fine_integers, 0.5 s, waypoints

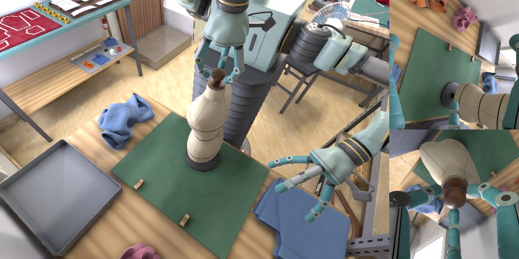R 388 71 460, 0 0 -100, 97 26 0, 42, tips 0 -29 146, 26 15 147, -25 15 146. L 487 355 308, 66 -40 -64, 54 -34 77, 142, tips 0 88 143, 76 -43 144, -76 -43 144. Base. Camera 758 234 767, -50 -29 -82, -57 82 6
38814,7122,45997,-19083,-24951,18,4214,0,-2864,14642,2553,1491,14694,-2508,1455,14632,48656,35517,30761,20246,11296,5408,14210,0,8755,14337,7572,-4328,14393,-7586,-4345,14366,0,0,0

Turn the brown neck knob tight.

38814,7121,45981,-16954,-26439,44,4014,0,-2668,14641,2360,1341,14641,-2366,1354,14629,48665,35516,30758,20246,11296,5409,14210,0,8799,14413,7645,-4379,14354,-7598,-4341,14358,4,0,-1
